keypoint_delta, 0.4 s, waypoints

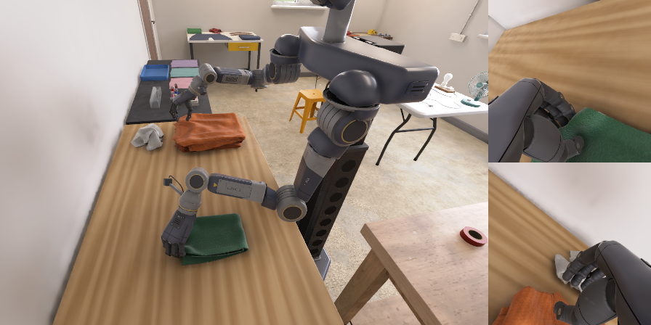R -271 524 979, -9 100 -2, -97 -9 -21, 30, tips 15 25 124, 21 69 125, 4 69 125, -12 70 122, -27 71 109. L -190 679 416, 0 100 1, 49 0 87, 18, tips 15 -29 124, 21 -61 126, 4 -62 125, -13 -64 121, -28 -64 109. Base. Camera 1507, 2 62 78, 100 -4 0

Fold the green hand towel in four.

R500500500495500499504500501t500500500i500501500m500500500r500499500l500500500 L503500504491501485508501516t500493500i500509500m500508500r500508500l500508500 B500500500
